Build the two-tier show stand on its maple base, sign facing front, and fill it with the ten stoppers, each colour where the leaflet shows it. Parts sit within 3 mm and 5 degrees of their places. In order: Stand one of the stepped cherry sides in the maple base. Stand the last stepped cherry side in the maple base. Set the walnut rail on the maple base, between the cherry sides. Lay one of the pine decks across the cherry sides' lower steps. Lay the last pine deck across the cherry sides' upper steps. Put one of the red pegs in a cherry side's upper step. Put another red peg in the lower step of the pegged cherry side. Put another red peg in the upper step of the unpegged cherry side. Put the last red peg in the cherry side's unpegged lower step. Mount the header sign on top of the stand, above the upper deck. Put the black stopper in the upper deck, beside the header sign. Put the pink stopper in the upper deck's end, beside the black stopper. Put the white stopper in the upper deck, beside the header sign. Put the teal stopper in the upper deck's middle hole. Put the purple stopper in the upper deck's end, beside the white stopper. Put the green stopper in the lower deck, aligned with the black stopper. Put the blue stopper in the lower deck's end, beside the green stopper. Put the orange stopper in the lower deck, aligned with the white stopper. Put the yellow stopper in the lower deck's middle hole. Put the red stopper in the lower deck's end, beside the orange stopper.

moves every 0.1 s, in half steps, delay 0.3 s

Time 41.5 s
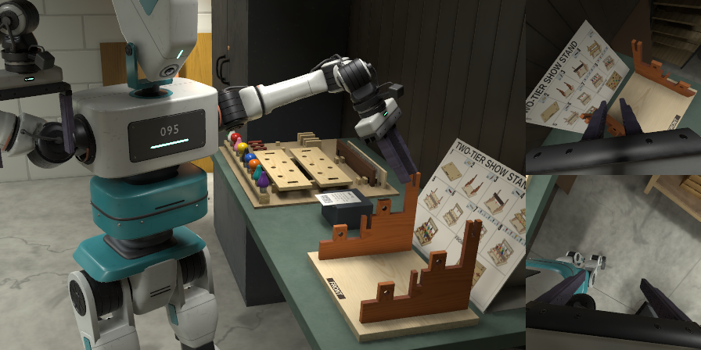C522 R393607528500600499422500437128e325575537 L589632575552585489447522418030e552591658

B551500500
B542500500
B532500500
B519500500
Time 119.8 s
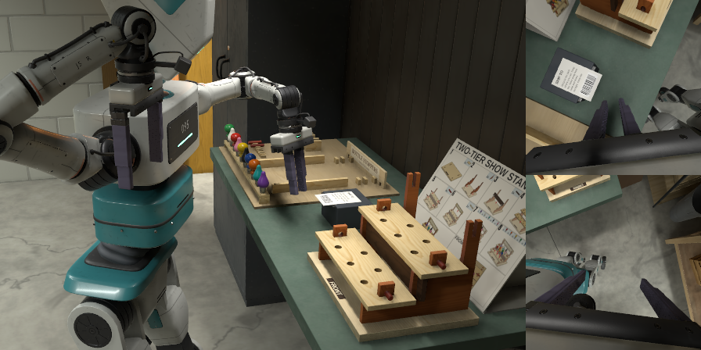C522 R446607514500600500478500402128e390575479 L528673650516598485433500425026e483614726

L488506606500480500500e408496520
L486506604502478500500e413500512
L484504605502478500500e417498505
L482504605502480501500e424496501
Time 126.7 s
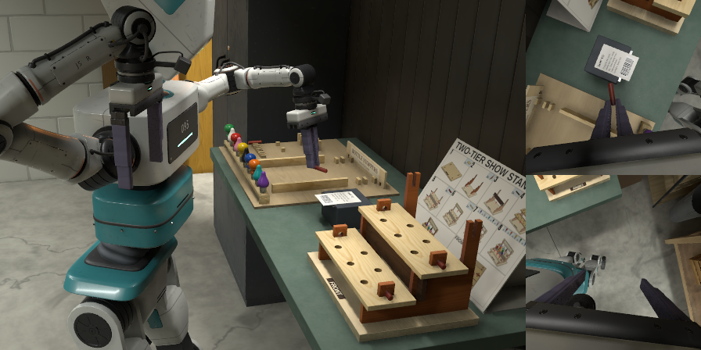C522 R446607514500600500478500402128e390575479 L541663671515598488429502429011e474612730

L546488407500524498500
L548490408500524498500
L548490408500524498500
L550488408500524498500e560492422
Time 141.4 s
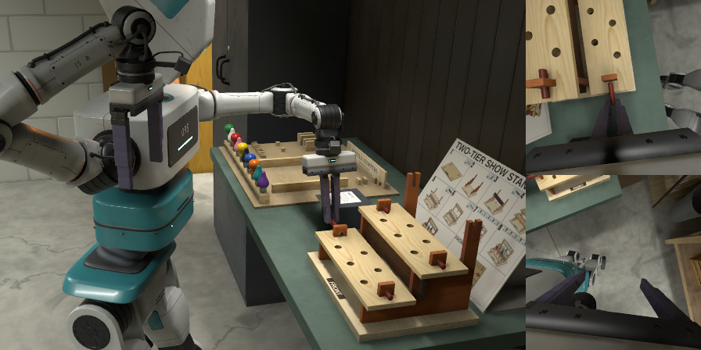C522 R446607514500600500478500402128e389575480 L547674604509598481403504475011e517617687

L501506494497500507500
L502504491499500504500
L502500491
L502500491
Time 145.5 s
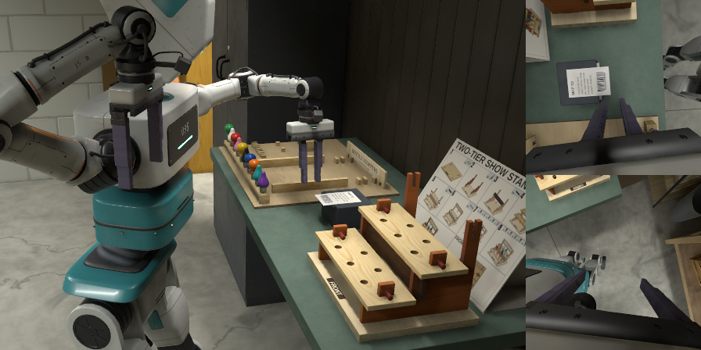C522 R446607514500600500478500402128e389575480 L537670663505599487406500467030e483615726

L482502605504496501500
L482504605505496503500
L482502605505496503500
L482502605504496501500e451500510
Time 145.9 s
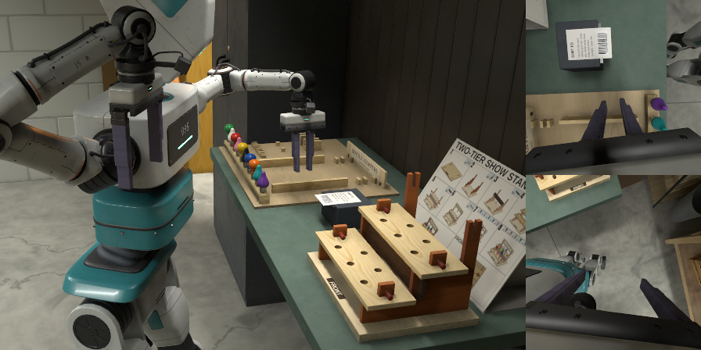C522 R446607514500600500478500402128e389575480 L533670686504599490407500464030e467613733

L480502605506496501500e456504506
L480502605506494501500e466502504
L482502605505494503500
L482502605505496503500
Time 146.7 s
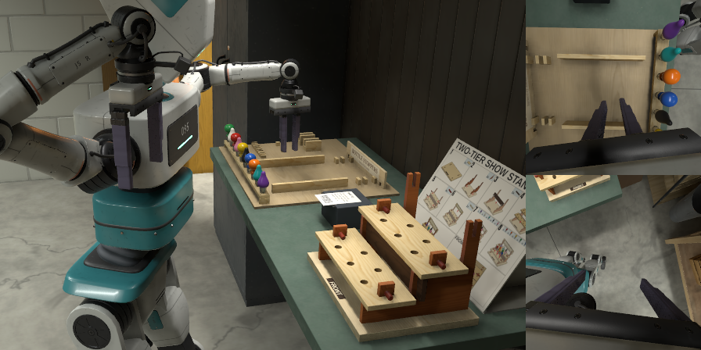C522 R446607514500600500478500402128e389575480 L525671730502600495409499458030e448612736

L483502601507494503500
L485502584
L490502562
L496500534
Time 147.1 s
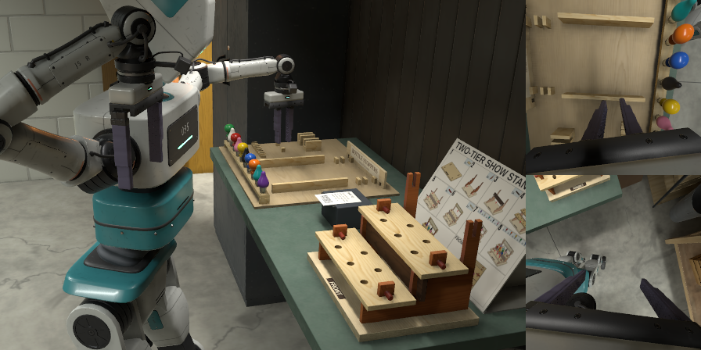C522 R446607514500600500478500402128e389575480 L520671754501600498410500456030e447611736

hold
hold
hold
B501500499
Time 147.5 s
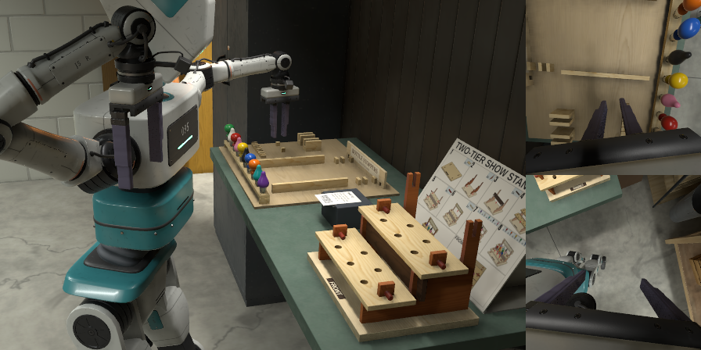C522 R446607514500600500478500402128e389575480 L517672771500600499411500454030e451611735

B509500491
B524500476
L507502496 B539499461
R507502496 L511502495 B549498452
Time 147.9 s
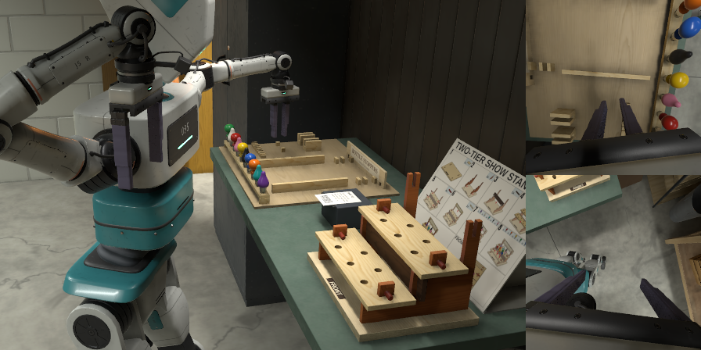C522 R446607514500600500478500403128e390575480 L517672771500600500411500454030e451611735

B551497449
B546498453
B536499464
B520499479
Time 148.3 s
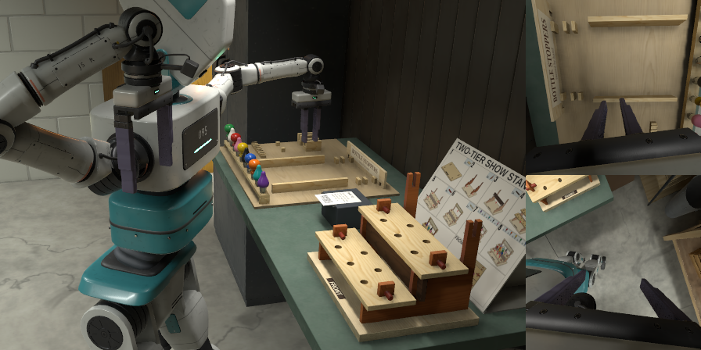C522 R450607509501600499469500405128e391575480 L543672758500600500408500462030e480611727

L495500503
R495498503 L491498506
hold
hold
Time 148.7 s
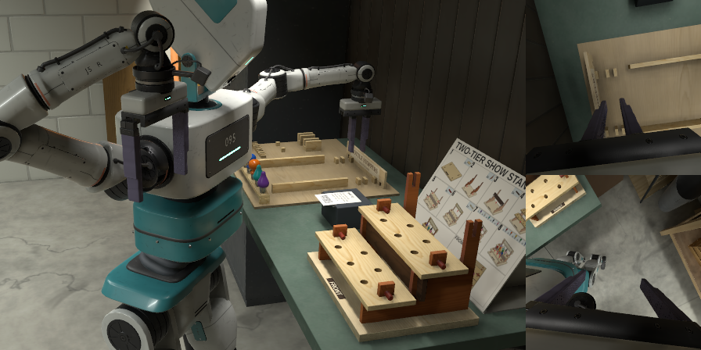C522 R457607500500600500457500410128e393575479 L581672735499600500403500474030e510611715

hold
hold
hold
hold
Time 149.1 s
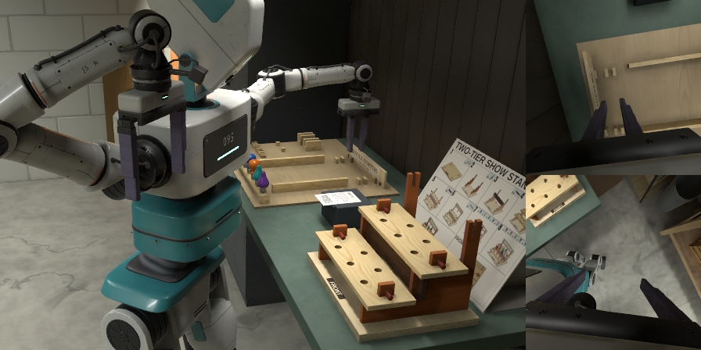C522 R456607500500600500457500410128e393575479 L581672736500600500403500474030e508611715

hold
L513500513
L527500527
L540500538
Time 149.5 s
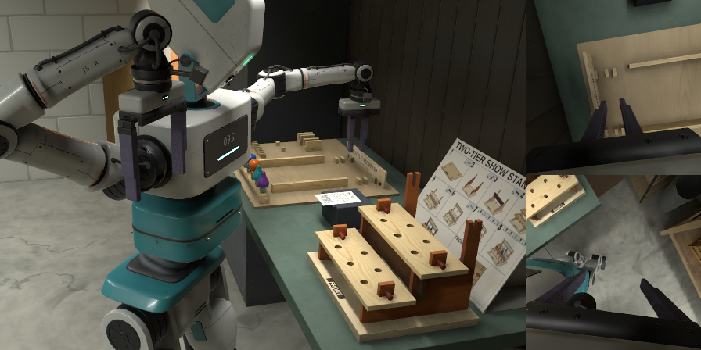C522 R456607500500600500457500410128e393575479 L581672735500600500403500474030e509611715

L545502543
L534512533
L522518522
L511510514
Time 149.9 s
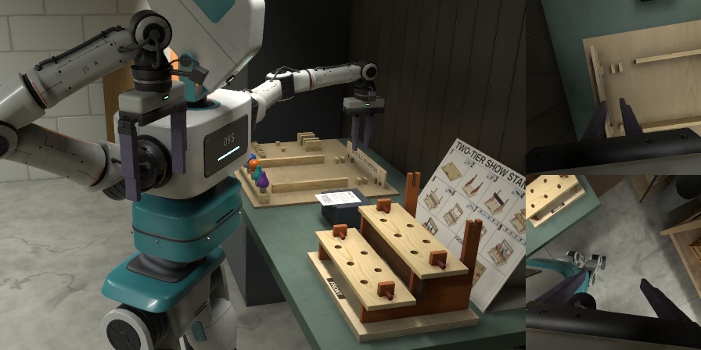C522 R456607500500600500457500410128e393575479 L586672741500600500403500474030e517612712

L505502505
hold
hold
hold
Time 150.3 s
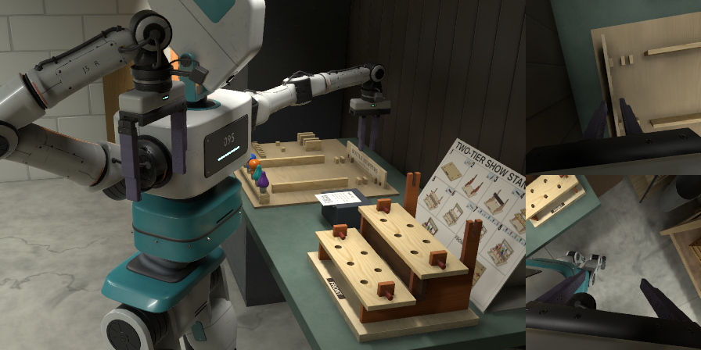C522 R456607500500600500457500410128e393575479 L591674746500600499403500474030e528614706

hold
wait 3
L498522500
L498546500
L498552500
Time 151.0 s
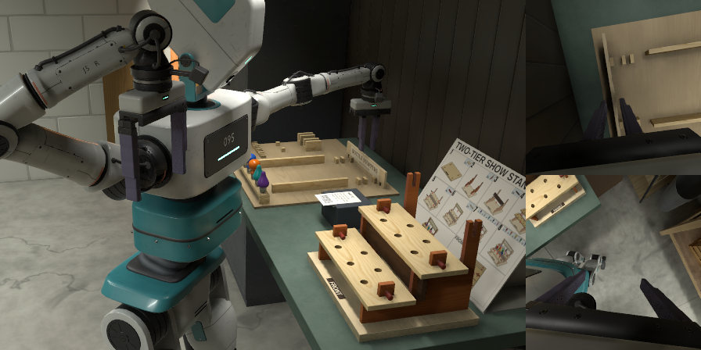C522 R456607500500600500457500410128e393575479 L592674746500600500403500474030e528614706

L500544500
L500526500
hold
hold
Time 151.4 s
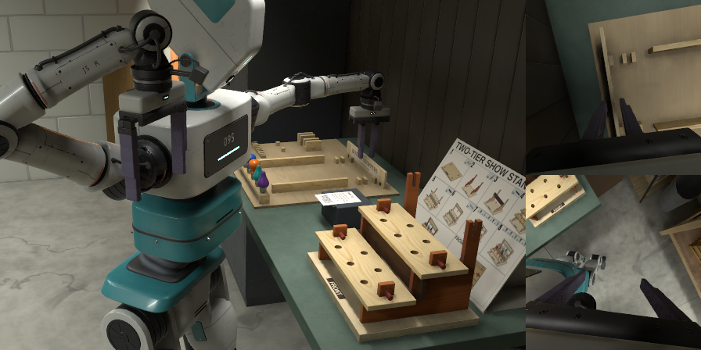C522 R456607500500600500457500410128e393575479 L591682746500600500403500474030e527615707

hold
L500500500500500500470
hold
hold
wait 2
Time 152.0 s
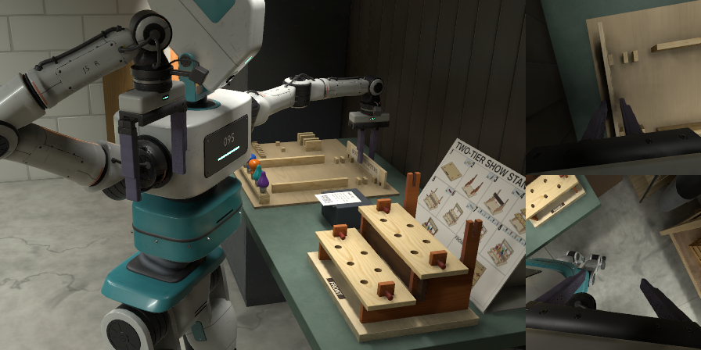C522 R456607500500600500457500410128e393575479 L591686746500600500403500474030e527615707

hold
L500484500
L500456500
L502432489
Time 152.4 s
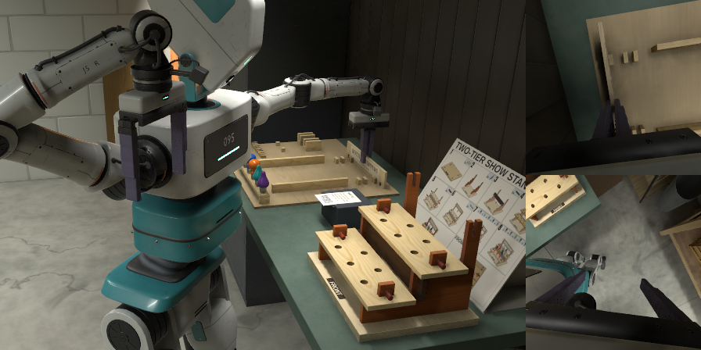C522 R456607500500600500457500410128e393575479 L591686746500600500403500474008e527615707

L503420469
L506428445500500498500
L508448420497500497500
L510466403497500495500
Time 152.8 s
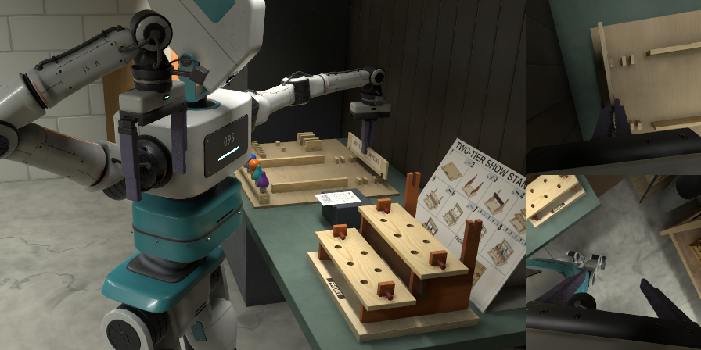C522 R456607500500600500457500410128e393575479 L592675744500600500403500474007e527614707

L513472396494500493500
L516474395494500493500
L518474395494500493500
L518474395494502493500
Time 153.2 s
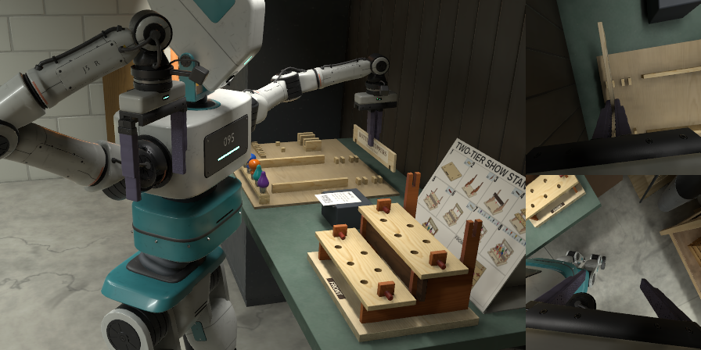C522 R456607500500600499457500410128e393575479 L594664729503600500403503474007e520612711

L519472397494502491500
L521474398494500493500
L521474398494500493500
L521472398497502495500
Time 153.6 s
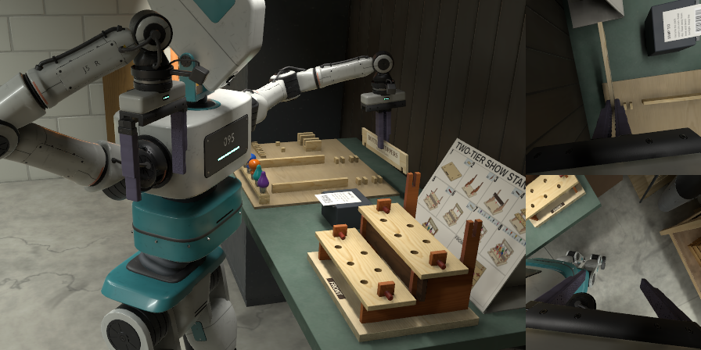C522 R456607500500600499457500410128e393575479 L598658703510599497404509474007e519612711

L519472399497502497500
L519472399497500497500
Re500500500 L520472401e549494466
L517474399
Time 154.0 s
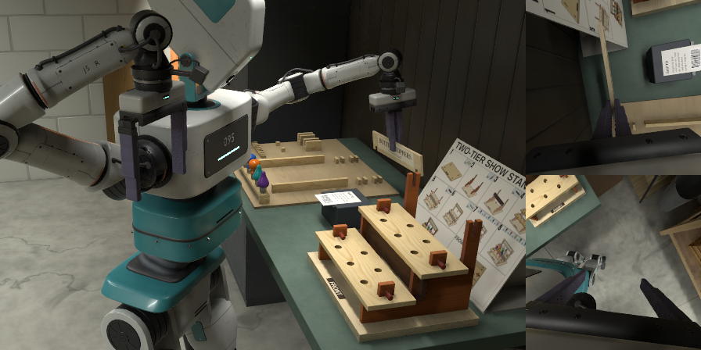C522 R456607500500600499457500410128e393575479 L603651681515599495404513475007e525612708

L515472400
L513474400
L513472400502500501500
L511472401
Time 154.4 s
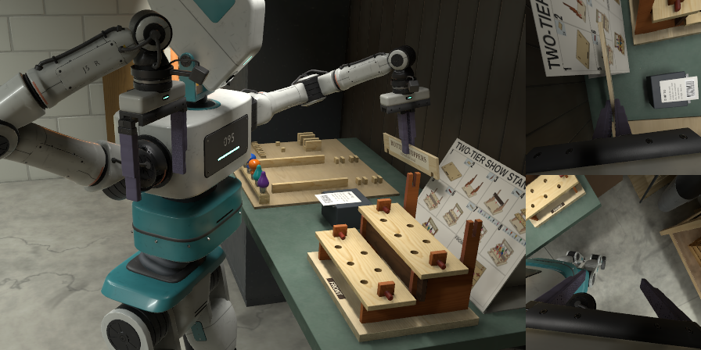C522 R456607500500600500457500410128e393575479 L607645658516598494404514474007e537612700

L509472399501502504500e547472429
L507472400501502504500e537456432
L505472400501500504500e531448429
L501472401503500503500e525446424
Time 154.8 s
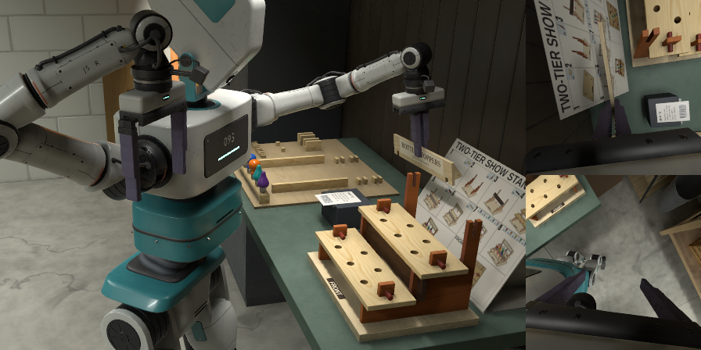C522 R456607500500600499457500410128e393575479 L610639636515599495404513474007e550610686

L499472400503500503500e520448419
L497472400501500506500e514452412
L493472401501502506500e509454407
L491472399503500503500e503458401
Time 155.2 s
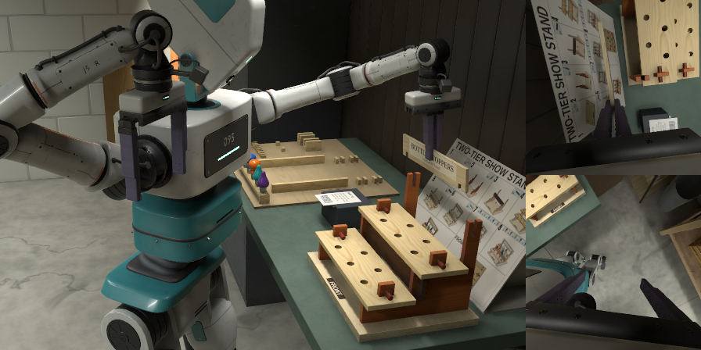C522 R456607500500600499457500410128e393575479 L610633614511599498404510475007e557599669

L487474400503500503500
L482480399501500504500
L479490400501500504500
L479502412
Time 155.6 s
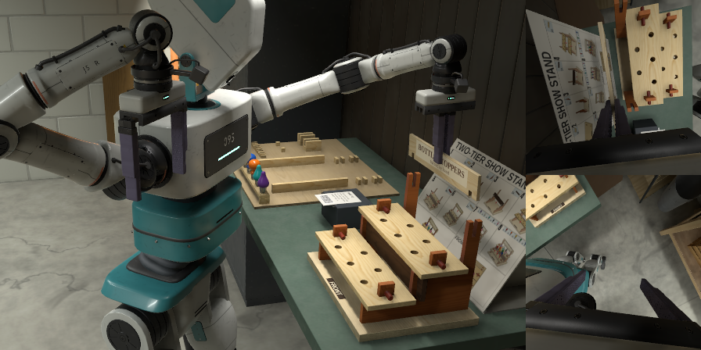C522 R456607500500600499457500410128e393575479 L609627591506600500403506475007e559588648

L483510430500502500500
L489512455
L496506482500500500500
L500500498
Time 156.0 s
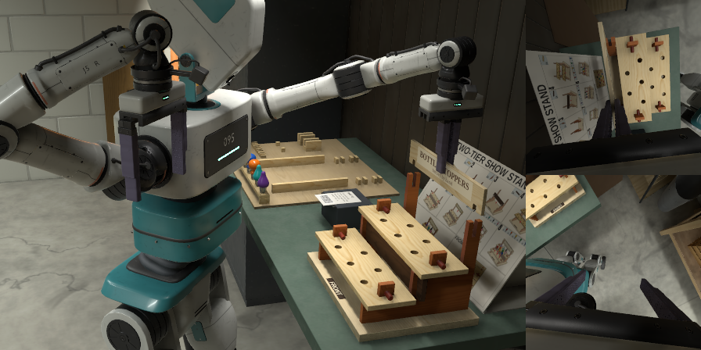C522 R456607500500600499457500410128e393575479 L605626573503600501403503475007e557586625

hold
hold
L500504500
L500508500
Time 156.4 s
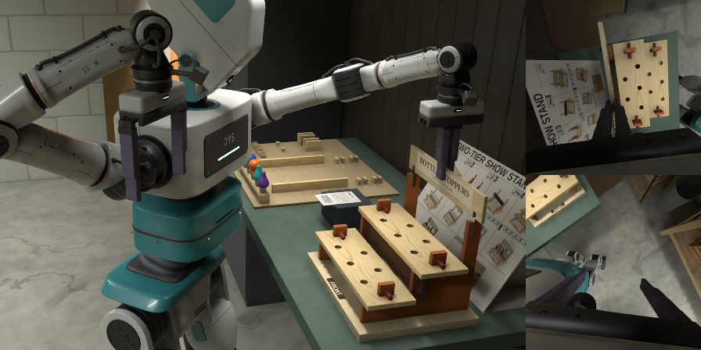C522 R456607500500600500457500410128e393575479 L603627567503600501403503476007e556587620

L500512502
L500514502
L498510500
hold
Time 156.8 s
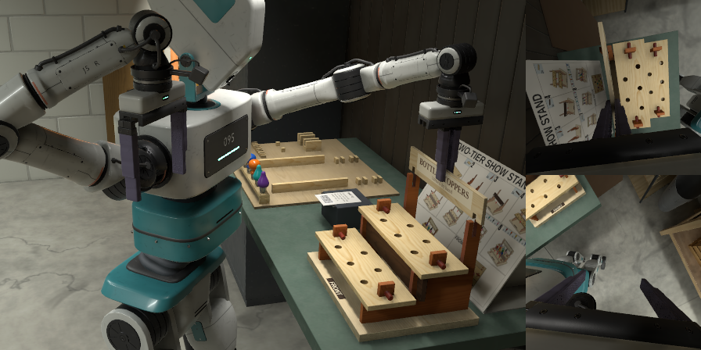C522 R456607500500600500457500410128e393575479 L603628567503600501403503476007e556587621

hold
L500498500
hold
L502504500
L502510500
L500514500
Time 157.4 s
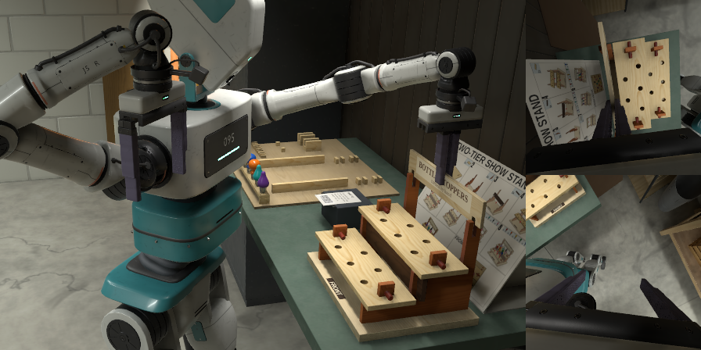C522 R456607500500600500457500410128e393575479 L603630567503600501403503476007e557588622

L500516502e504502509
L500516502499500504500e501502504
L500512502497500507500
L499514502
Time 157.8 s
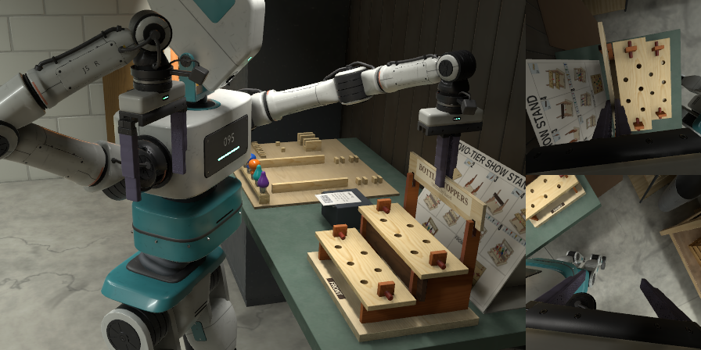C522 R456607500500600500457500410128e393575479 L603632567503600501403503476007e558589622

L499514504
hold
hold
hold
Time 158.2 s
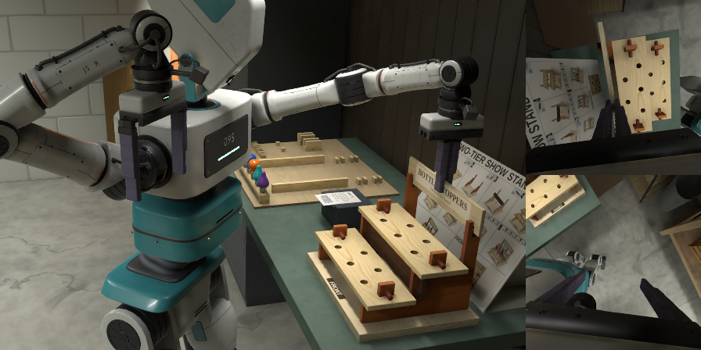C522 R456607500500600500457500410128e393575479 L603636567500600500403500476007e558590623

hold
L500504500
L500508500
L500508500
L500508500
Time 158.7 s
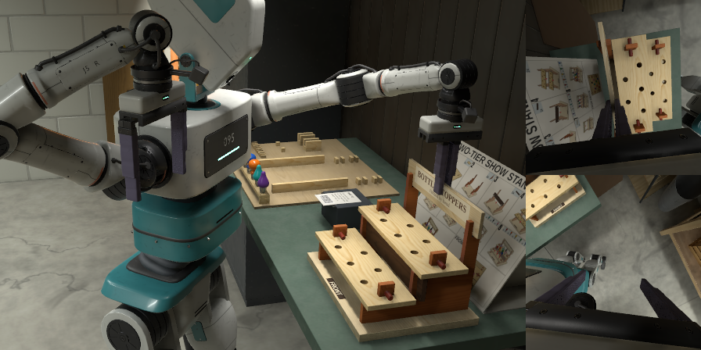C522 R456607500500600500457500410128e393575479 L603636568500600500403500476007e559591624

hold
hold
hold
L500508500
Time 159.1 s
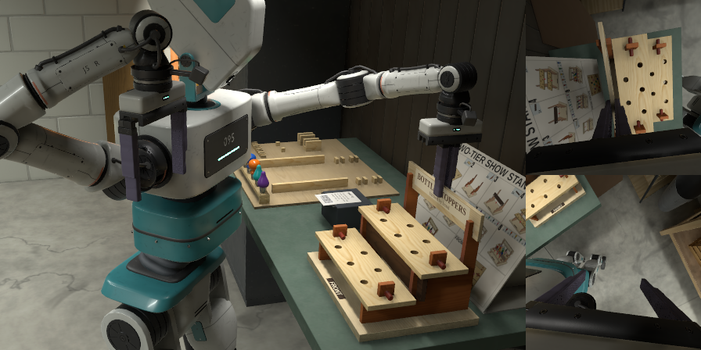C522 R456607500500600500457500410128e393575479 L603638568500600500403500476007e559592625

L500516500
L500516500
L500508500
L500502500
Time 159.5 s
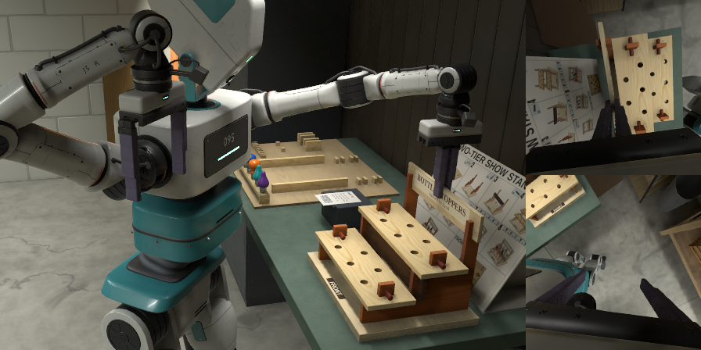C522 R456607500500600500457500410128e393575479 L603639568500600500403500476007e559592625

hold
L500502500
hold
L500502500500500500540
L500502500500500500540
L500502500500500500540
L500502500500500500540
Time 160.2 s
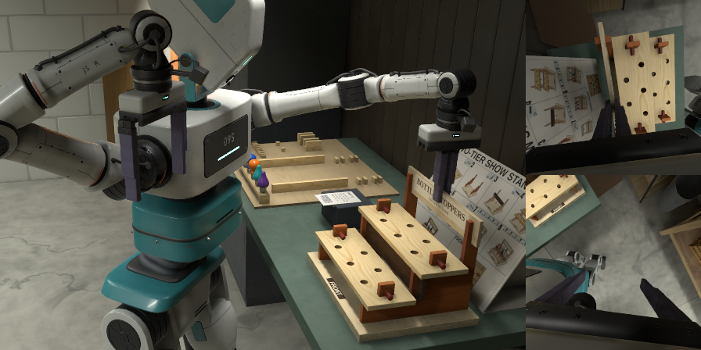C522 R456607500500600500457500410128e393575479 L603641568500600500403500476007e560593626

L500500500500500500522
hold
hold
hold
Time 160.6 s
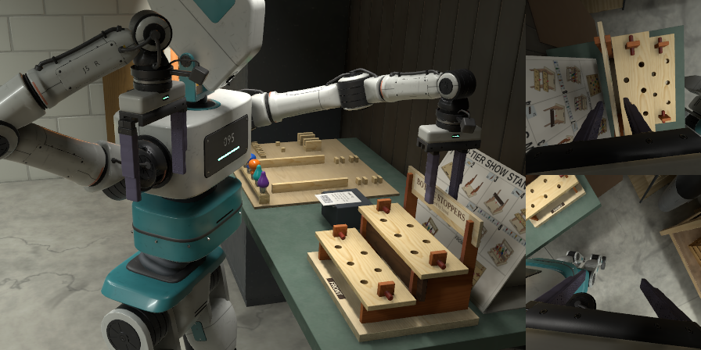C522 R456607500500600500457500410128e393575479 L603642568500600500403500476047e560594626

L500496500
L498472509
L495450522498500500500
L488458554494502499500
L481480585491504498500
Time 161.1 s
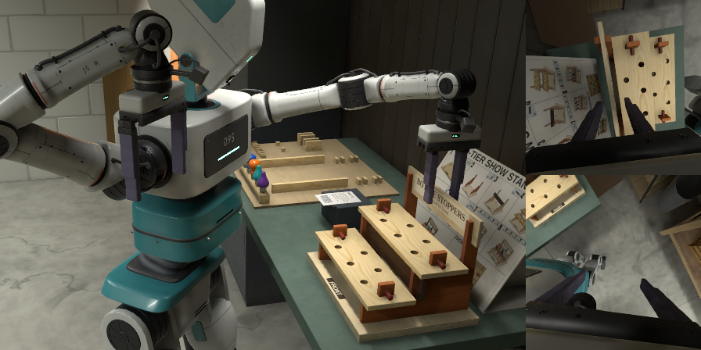C522 R456607500500600500457500410128e393575479 L603641568500600500403500476053e560593626

L477494602491506498500e501506635
L471502603490506500500
L466506600490506500500
L466508600492506500500
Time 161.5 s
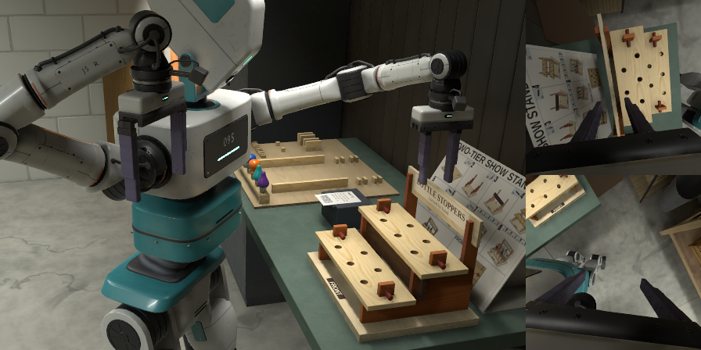C522 R456607500500600500457500410128e393575479 L601633579502600496403501477053e561592640

L464514599492504502500
L461520597490504502500
L459526594490506500500
L458530592492506500500
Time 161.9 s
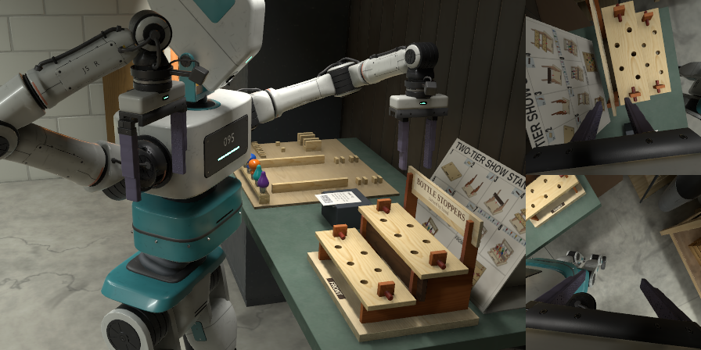C522 R456607500500600500457500410128e393575479 L595634599503599489402501481053e557596669

L458532592492506502500
L456532593492506502500
L456532591490504500500
L454530591490504500500
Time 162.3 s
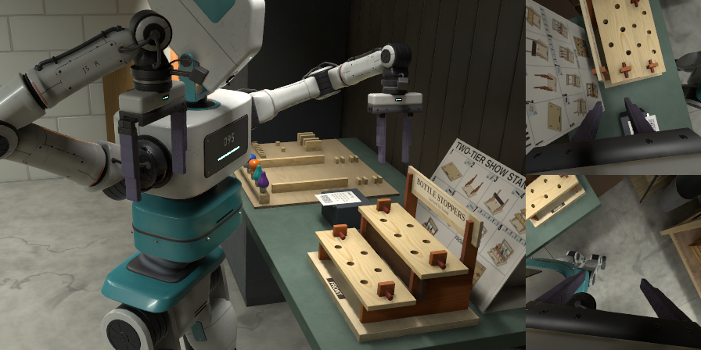C522 R456607500500600500457500410128e393575479 L585639622504598481401501485053e544604692

L456530591492506502500
L455530589492506502500e405528541
L455530589492504500500e401532534
L454530591492504500500e407530524
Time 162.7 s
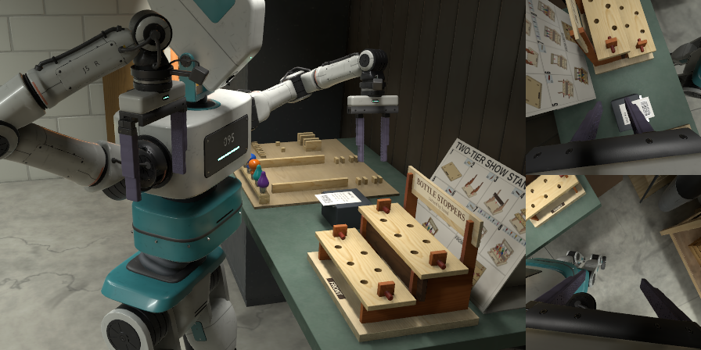C522 R456607500500600500457500410128e393575479 L575646643503596473401500489053e524612709

L456530591492506500500
L458532590492506502500
L458530590492506502500
L459528588492504500500e429488502
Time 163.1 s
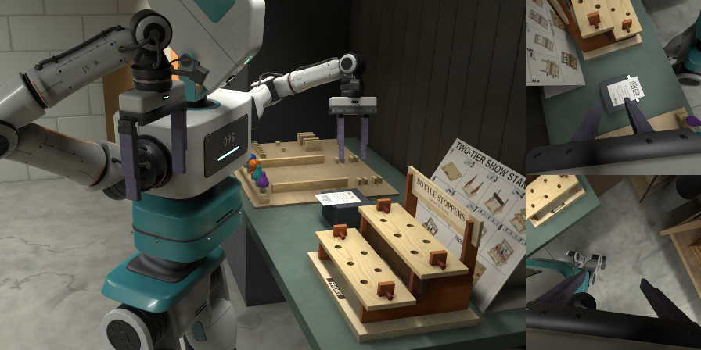C522 R456607500500600500457500410128e393575479 L567652660503594467400500492053e502619717

L466524574492504500500e443474501
L476516557e467486500
L488510529e487500499
L496504509500500500500e494500499
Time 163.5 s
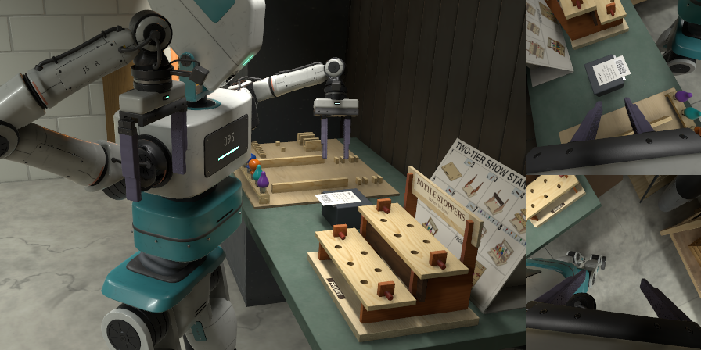C522 R456607500500600500457500410128e393575479 L557659680501592460400499497053e484621718

hold
hold
hold
hold
